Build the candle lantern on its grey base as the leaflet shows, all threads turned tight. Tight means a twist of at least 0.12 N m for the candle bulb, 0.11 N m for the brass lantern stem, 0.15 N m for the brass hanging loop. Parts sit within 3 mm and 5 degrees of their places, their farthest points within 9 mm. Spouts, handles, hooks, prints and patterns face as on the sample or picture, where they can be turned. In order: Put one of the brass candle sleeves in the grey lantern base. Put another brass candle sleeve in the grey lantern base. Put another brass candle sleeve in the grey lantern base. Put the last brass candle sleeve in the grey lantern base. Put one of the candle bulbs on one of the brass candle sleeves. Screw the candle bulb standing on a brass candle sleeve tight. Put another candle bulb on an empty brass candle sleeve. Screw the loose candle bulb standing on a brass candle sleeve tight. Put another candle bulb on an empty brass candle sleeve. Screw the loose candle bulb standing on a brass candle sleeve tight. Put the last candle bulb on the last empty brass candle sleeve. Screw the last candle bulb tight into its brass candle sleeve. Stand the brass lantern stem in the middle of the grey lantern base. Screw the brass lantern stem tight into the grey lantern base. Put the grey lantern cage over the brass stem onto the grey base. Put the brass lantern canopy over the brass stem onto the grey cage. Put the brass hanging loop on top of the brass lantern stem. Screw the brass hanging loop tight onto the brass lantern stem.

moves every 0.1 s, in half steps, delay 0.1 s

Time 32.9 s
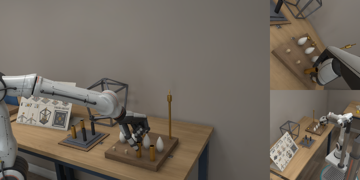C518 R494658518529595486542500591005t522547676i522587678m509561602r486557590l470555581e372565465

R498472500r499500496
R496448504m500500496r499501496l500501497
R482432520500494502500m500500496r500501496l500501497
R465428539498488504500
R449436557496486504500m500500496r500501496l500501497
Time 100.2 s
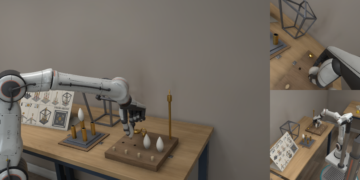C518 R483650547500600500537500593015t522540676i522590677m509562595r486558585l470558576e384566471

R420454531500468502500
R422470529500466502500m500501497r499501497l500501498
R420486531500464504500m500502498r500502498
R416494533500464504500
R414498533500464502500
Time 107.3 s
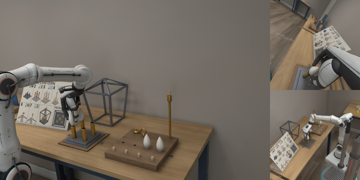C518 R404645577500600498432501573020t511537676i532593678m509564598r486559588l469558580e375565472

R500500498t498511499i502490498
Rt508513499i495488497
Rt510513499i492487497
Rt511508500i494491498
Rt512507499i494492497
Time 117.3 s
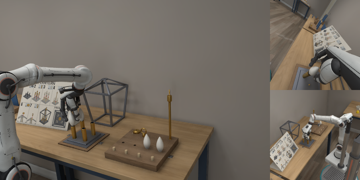C518 R404646577501600498432501573005t500547676i543583677m509564598r486559588l469558580e375565472

Rt512508500i494492498
Rt512507499i494492497
Rt513507498i494493496
Rt514508498i493493496
Rt515508497i492492496
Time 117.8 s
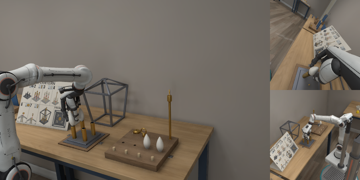C518 R404646577500600498432501573006t506546676i537584678m509564598r486559588l469558580e375565472

Rt515509497i491491496
Rt515511496i492490496
Rt513513496i493489496
Rt511514496
Rt504499500i497502500
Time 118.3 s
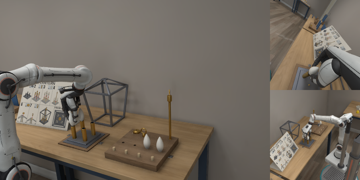C518 R404646577500600499432501573015t518540676i525589678m509564598r486559588l469558580e375565472

Rt501496499i499505500
Rt499495500i500505500
Rt493498500i506502500
Rt485502500i514498500
Rt481508500i518492500
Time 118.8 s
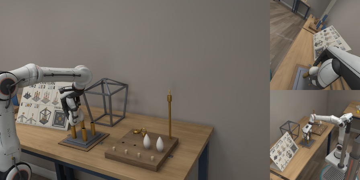C518 R404646577500600498432501573022t519536676i523594678m509564598r486559588l469558580e375565472

Rt484510500i515491500
Rt494511499i506490499
Rt504512499i497489498
Rt511513499i493486497
Rt512508500i494491498
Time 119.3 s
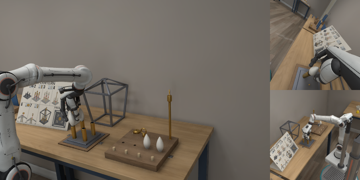C518 R404646577501600498432501573003t501549676i541582677m509564598r486559588l469558580e375565472

hold
Rt512507499i494493497
Rt513507498i493493496
Rt514508498i491493496
Rt515509497i491492496
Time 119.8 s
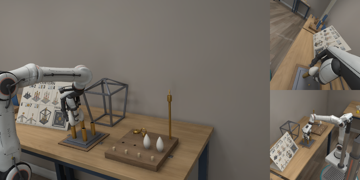C518 R404646577500600499432501573006t505546676i537584678m509564598r486559588l469558580e375565472

Rt515510497i492491496
Rt514512496i493489496
Rt512513496i495488496
Rt506499500i496501500
Rt503497500i499504500
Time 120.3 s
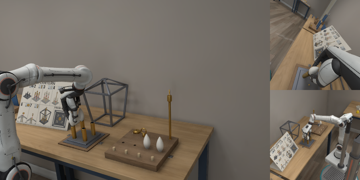C518 R404646577500600499432501573015t520540676i522590678m509564598r486559588l469558580e375565472

Rt501495500i499505500
Rt496497499i503503499
Rt489500500i511500500
Rt482506500i518495500
Rt482510500i518491500
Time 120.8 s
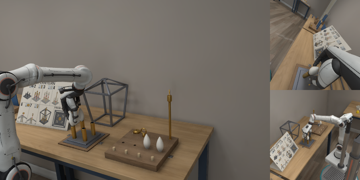C518 R404646577500600498432501573021t514537676i529594678m509564598r486559588l469558580e375565472

Rt489511499i509490499
Rt500511499i500489498
Rt508513499i493487497
Rt511512499i493487497
R500500498t511507500i494492498
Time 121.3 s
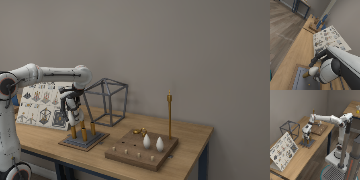C518 R404646577501600498432501573001t502549676i540581677m509564598r486559588l469558580e375565472

Rt512507499
Rt513506499i493493497
Rt514507498i492493496
Rt515508497i491493496
Rt516510497i492492496
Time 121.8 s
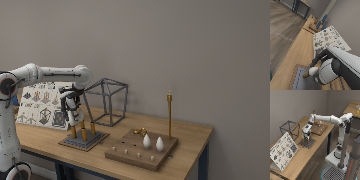C518 R404646577500600499432501573008t506545676i535584678m509564598r486559588l469558580e375565472

Rt515512496i493490496
Rt513513496i495489496
Rt510514496i497488497
Rt503498499i497503500
Rt501495499i499506500
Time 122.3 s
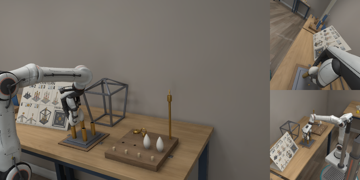C518 R404646577500600499432501573014t520541676i523589678m509564598r486559588l469558580e375565472

Rt498495500i501505500
Rt492498500i508502500
Rt484503500i515496500
Rt481509500i518492500
Rt486510500i513490500
